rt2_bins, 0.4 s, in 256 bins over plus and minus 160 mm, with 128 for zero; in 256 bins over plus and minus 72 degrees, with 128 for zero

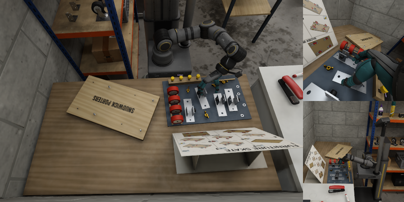R 418 219 106, 45 3 -89, 6 -100 0, 63, tips 13 2 104, 18 77 105, 4 77 105. Base. Camera 842 -33 890, -44 -4 -90, 1 100 -5

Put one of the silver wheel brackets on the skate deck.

0 133 157 106 127 127 128 57 128 128 128 128 128 128 128 128 128 128 128 128
